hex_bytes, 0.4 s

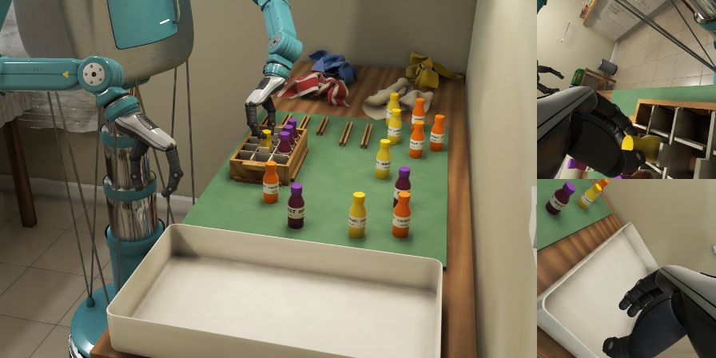R -212 559 1060, -7 97 -25, 96 0 -29, 42, tips 15 18 124, 21 75 126, 4 75 126. L -8 642 1512, 18 95 -24, 73 3 68, 17, tips 15 -30 124, 21 -62 125, 4 -62 125. Base. Camera 1560, 0 46 89, 100 0 0

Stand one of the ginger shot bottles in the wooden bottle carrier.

8008008008008008008F38008008008008008008008008008008008007F97FF7E5C617FB8C582980A7888187F8789823800800800
